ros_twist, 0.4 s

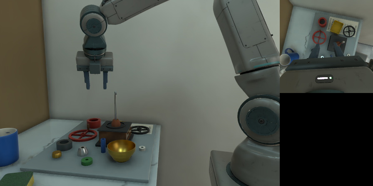R 564 -93 231, 22 -46 -86, -91 -41 -1, 46. Camera 257 504 316, 24 -96 -17, -97 -25 1

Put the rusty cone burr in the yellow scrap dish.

twist: {linear: {x: -0.117, y: -0.077, z: 0.001}, angular: {x: 0.01, y: 0.00, z: 0.00}}
gripper: {position: 0.046}
